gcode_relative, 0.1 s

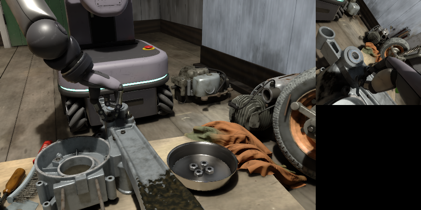R 536 -99 210, 0 0 -100, -8 100 0, 3, tips 14 29 105, 13 51 105, 6 38 54, -8 35 48. Camera 1096 -178 465, -87 30 -39, 34 94 -4

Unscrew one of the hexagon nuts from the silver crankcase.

G91 G1 X-0.5 Y-0.3 Z0.0 A0.0 B0.0 C-11.8 S4.9
M100 (thumb) 0.5 -2.5 0.0
M100 (index) 0.0 1.8 0.2
